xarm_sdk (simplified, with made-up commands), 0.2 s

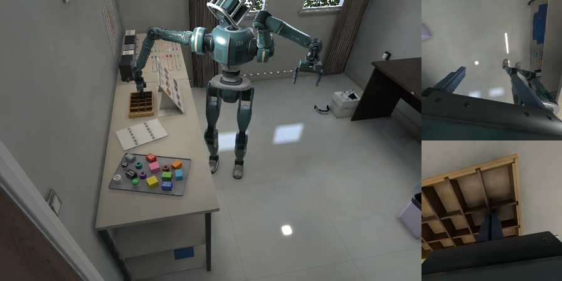R 131 -672 833, 0 0 -100, -91 -41 0, 3. L 313 475 1216, 0 0 -100, 0 -100 0, 110. Base. Camera 1710 268 1984, -71 -17 -68, -24 97 0
right.set_servo_cartesian([131.0, -672.1, 833.0, -179.8, 0.0, -66.0])
right.set_gripper_position(25)
left.set_servo_cartesian([313.4, 474.8, 1216.4, -180.0, 0.0, 0.0])
left.set_gripper_position(850)
base.move(0.0, 0.0, 0.0)

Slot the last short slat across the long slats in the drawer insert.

right.set_servo_cartesian([131.0, -672.1, 832.0, -179.8, -0.1, -66.0])
right.set_gripper_position(145)
left.set_servo_cartesian([313.2, 474.7, 1216.2, -180.0, 0.0, 0.0])
